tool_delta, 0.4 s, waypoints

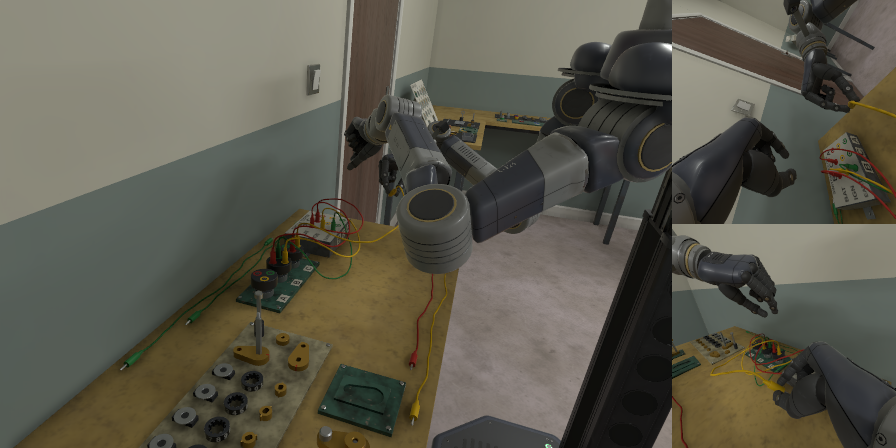R 164 364 1062, -13 69 -71, -97 -23 -5, 1, tips 14 35 124, 17 56 125, 7 46 63, -10 42 56, -22 41 51. L 57 275 992, -47 80 36, -17 32 -93, 7, tips 15 -31 124, 16 -63 125, 7 -43 74, -10 -40 66, -22 -39 60. Base. Camera 1333, 2 40 91, 100 -6 0

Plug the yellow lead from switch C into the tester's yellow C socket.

R516544509503524476499t501511497i501490496m500500500r500499500l501500500 L518491512500500500501t499500500i500501500m500500500r500500500l500500500 B500500500
